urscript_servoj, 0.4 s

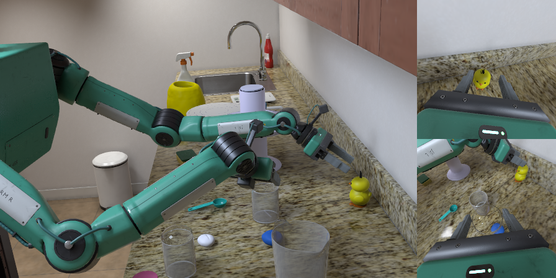R joints 52 10 -39 75 -111 71 -40, 724 46 175, 18 75 -64, 97 -24 0, 74. L joints 55 12 -22 46 -148 42 -9, 946 255 130, 81 -18 -56, -22 -98 0, 60. Torso joints 779. Base. Camera 853 -1050 687, -21 92 -34, 98 20 -8
servoj([0.8992, 0.1742, -0.6750, 1.3067, -1.9290, 1.2453, -0.6898]) # right
rq_move(83) # right
servoj([0.9679, 0.2114, -0.3804, 0.8043, -2.5810, 0.7253, -0.1495]) # left
rq_move(115) # left
set_torso([0.779])
set_base([0.000, 0.000, 0.0000])

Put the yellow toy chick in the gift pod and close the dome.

servoj([0.8989, 0.1745, -0.6750, 1.3087, -1.9291, 1.2457, -0.6886]) # right
rq_move(106) # right
servoj([1.0657, 0.1302, -0.3804, 0.5066, -2.6049, 0.4826, -0.1634]) # left
rq_move(184) # left
set_base([0.000, 0.000, -0.0002])
